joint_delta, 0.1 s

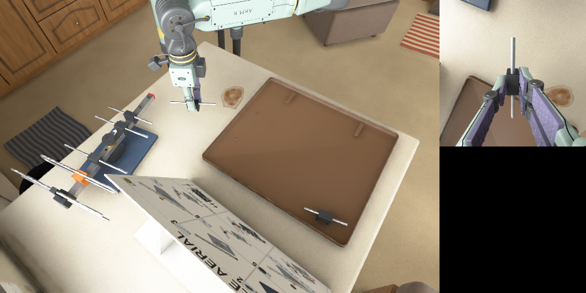R joints -48 96 80 136 79 92 22, 533 -115 115, 1 1 -100, -93 36 -1, 17. Torso joints 617. Base. Camera 1043 -150 671, -53 10 -84, 26 97 -4

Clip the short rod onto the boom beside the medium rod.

R594511498494489490480490 B500500500
